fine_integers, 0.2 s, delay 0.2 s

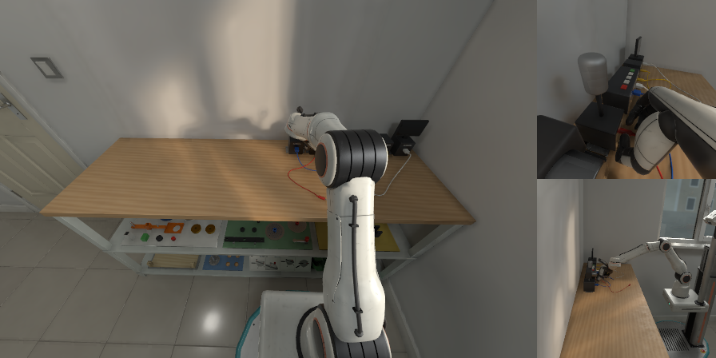R 813 -68 44, 49 0 -87, -2 -100 -1, 9, tips 24 45 154, 25 89 157, 9 61 105, -14 57 94, -31 56 84. Base. Camera 24 159 614, 70 2 -71, 3 -100 0
81285,-6835,4406,-30326,311,-8020,923,2399,4467,15438,2469,8896,15679,869,6143,10542,-1422,5709,9385,-3064,5601,8416,0,0,0

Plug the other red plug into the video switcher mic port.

78205,-6814,6289,-30412,848,-8020,1040,2403,4372,15439,2428,8946,15672,858,6150,10562,-1430,5707,9399,-2952,5535,8442,1,-2,2
